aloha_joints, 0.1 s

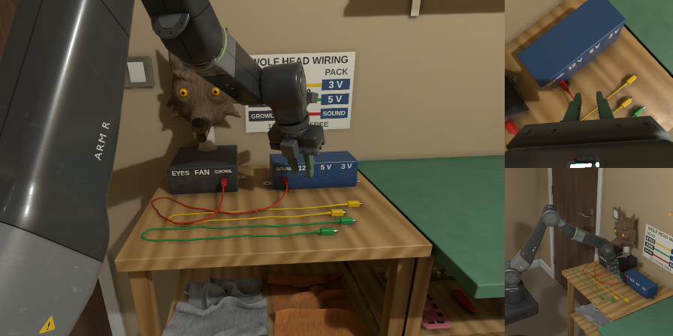R joints 25 41 73 -6 42 13, 614 -346 84, 35 -23 -91, -56 -83 0, 28. Torso joints 372. Camera -75 -206 347, 94 -3 -34, -4 -100 -3
[0.436, 0.707, 1.273, -0.099, 0.735, 0.224, 0.25, 0.372]

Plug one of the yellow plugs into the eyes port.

[0.430, 0.698, 1.335, -0.275, 0.702, 0.580, 0.25, 0.372]
